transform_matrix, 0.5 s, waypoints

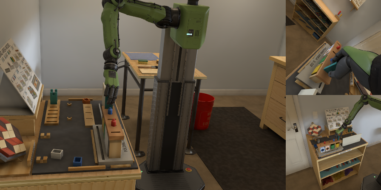R 500 -493 176, 5 -18 -98, 100 9 3, 21, tips 15 28 125, 22 65 125, 5 65 126, -10 40 66. Base. Camera 1835 -624 701, -92 19 -34, 18 98 8
matrix: -0.081 0.996 0.047 0.500 0.980 0.088 -0.177 -0.493 -0.180 0.032 -0.983 0.176; gripper: 0.021; thumb: 0.015 0.028 0.125; index: 0.022 0.065 0.125; middle: 0.005 0.065 0.126; ring: -0.010 0.040 0.066
base: 0.000 0.000 0.000

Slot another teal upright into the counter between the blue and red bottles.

matrix: -0.090 0.991 0.095 0.500 0.983 0.104 -0.151 -0.494 -0.160 0.080 -0.984 0.187; thumb: 0.015 0.028 0.124; index: 0.024 0.065 0.125; middle: 0.006 0.065 0.125
